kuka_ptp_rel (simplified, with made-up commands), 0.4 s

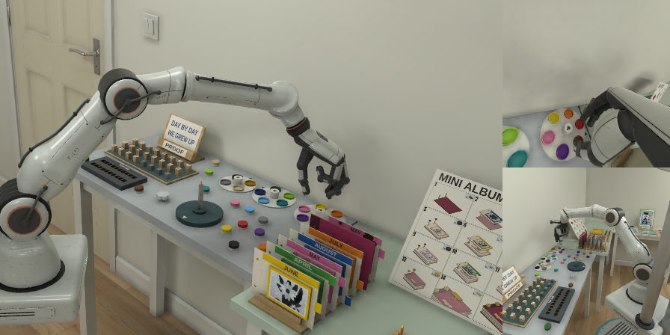R joints -13 35 65 -34 55 16, 823 142 903, -1 -1 -100, 99 -17 -1, 43, tips 21 35 177, 34 99 178, 9 99 178, -14 57 94, -30 55 84. Torso joints 341. Base. Camera 333 -1245 1595, 19 90 -40, 98 -17 8

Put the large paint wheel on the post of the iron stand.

PTP_REL {A1 -1.29, A2 5.52, A3 -2.16, A4 -1.09, A5 -3.10, A6 4.57}
GRIP(43.1)
